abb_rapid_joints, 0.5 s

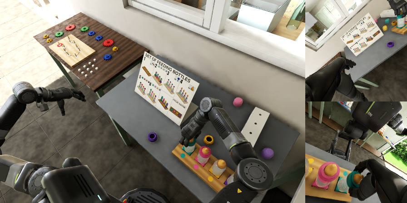R joints 95 29 -98 72 129 -95 -107, 460 -137 142, 0 -1 -100, -85 52 0, 45, tips 15 17 124, 24 77 125, 6 77 125, -10 40 64, -21 39 58. L joints 100 103 -71 119 103 -76 -2, 331 434 292, 0 -1 -100, -94 34 0, 96, tips 15 12 123, 21 -106 124, 4 -106 125, -13 -107 122, -28 -104 102. Torso joints 279. Base. Camera 97 -199 974, 49 33 -81, 45 -89 -10
T_ROB_R: MoveAbsJ [94.7,29.4,-98.2,71.8,129.1,-94.8,-107.0], vmax, fine, tool0;
T_ROB_R: g_MoveTo 44.8;
T_ROB_R: Set_thumb [14.7,16.7,124.2];
T_ROB_R: Set_index [23.9,76.5,125.3];
T_ROB_R: Set_middle [6.3,76.6,125.1];
T_ROB_R: Set_ring [-9.9,40.1,63.6];
T_ROB_R: Set_little [-21.0,38.9,57.5];
T_ROB_L: MoveAbsJ [99.9,103.3,-70.6,118.6,103.3,-76.5,-2.0], vmax, fine, tool0;
T_ROB_L: g_MoveTo 96.0;
T_ROB_L: Set_thumb [15.0,12.0,123.1];
T_ROB_L: Set_index [21.1,-105.7,124.2];
T_ROB_L: Set_middle [4.0,-106.2,125.3];
T_ROB_L: Set_ring [-12.5,-106.9,121.5];
T_ROB_L: Set_little [-28.1,-104.4,102.2];
Set_torso [278.9];
Set_base [0.0,0.0,0.0];

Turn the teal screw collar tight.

T_ROB_R: MoveAbsJ [99.8,48.7,-104.3,98.5,119.9,-52.2,-47.8], vmax, fine, tool0;
T_ROB_R: g_MoveTo 29.2;
T_ROB_R: Set_thumb [18.4,51.0,114.3];
T_ROB_R: Set_index [21.9,57.5,121.3];
T_ROB_R: Set_middle [5.3,58.6,120.1];
T_ROB_R: Set_ring [-9.8,41.0,58.1];
T_ROB_R: Set_little [-20.6,39.7,53.0];
T_ROB_L: MoveAbsJ [99.9,103.3,-70.6,118.5,103.4,-76.5,-2.2], vmax, fine, tool0;
Set_base [0.2,0.1,0.0];
